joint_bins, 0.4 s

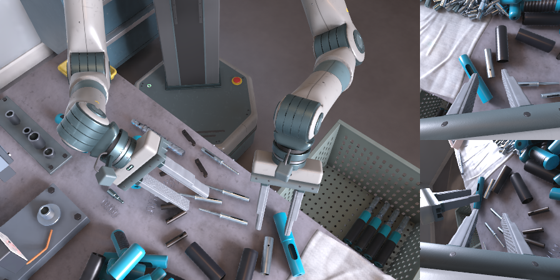R joints 43 2 -12 85 -130 91 27, 749 -1 135, 29 70 -65, 13 -70 -70, 50. L joints 52 20 -39 83 -144 88 19, 799 165 76, 45 -12 -88, -26 -96 0, 50. Torso joints 666. Camera 1060 23 864, -52 2 -85, 6 100 -1

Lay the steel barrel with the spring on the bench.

128 128 128 128 128 128 128 99 129 130 131 136 130 136 130 99 128
